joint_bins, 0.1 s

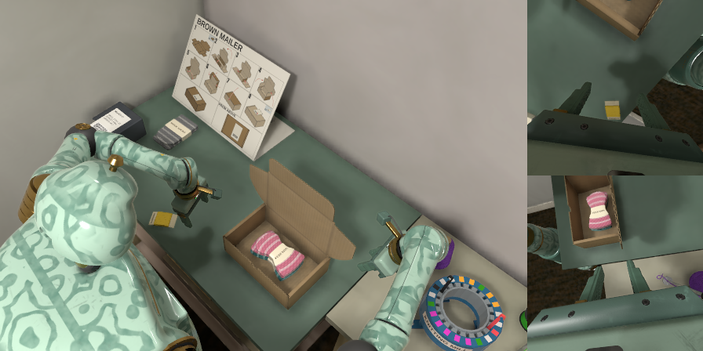R joints 71 32 -56 58 129 -115 -36, 560 -223 238, -9 46 -88, 99 12 -4, 41. L joints 52 56 -71 126 92 -109 33, 354 238 138, 12 4 -99, -92 -36 -12, 82. Torso joints 482. Base. Camera 10 -452 1258, 41 46 -79, 75 -66 0

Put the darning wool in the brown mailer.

128 128 128 128 128 128 128 95 120 149 132 131 129 143 121 183 128 128 128 128
